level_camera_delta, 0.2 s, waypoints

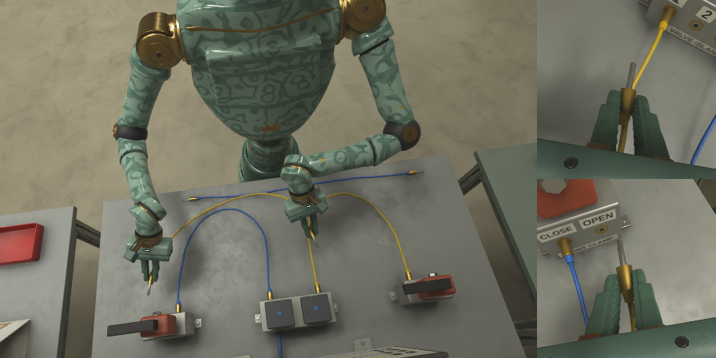R -373 970 145, -14 75 -65, -99 -14 6, 14. L 77 973 268, 20 81 -55, -93 -2 -37, 15. Base. Camera 1083, -4 91 41, 100 5 0

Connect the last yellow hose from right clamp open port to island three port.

R501508490501491498487 L465507456494511505486 B500500500
